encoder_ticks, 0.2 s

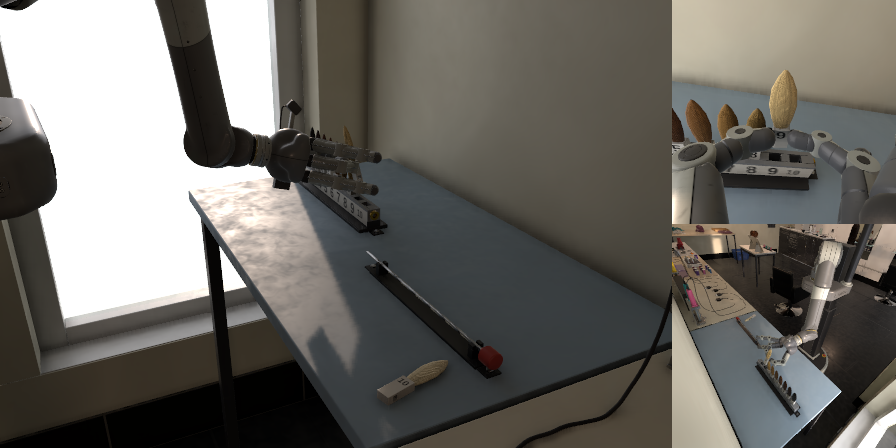R joints -35 64 0 107 69 -79 97, 708 225 118, 95 -15 -27, -12 -98 15, 12, tips 0 -22 158, 30 126 155, 0 14 160, -30 104 173. Torso joints 891. Camera 129 -786 500, 43 81 -40, 88 -48 -2
1648,2771,2043,3264,2833,1144,3150,12,0,-22,158,30,126,155,0,14,160,-30,104,173,891

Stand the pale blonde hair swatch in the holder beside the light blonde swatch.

1634,2830,2029,3233,2846,1081,3210,0,0,-16,155,30,126,155,0,5,155,-30,110,168,891
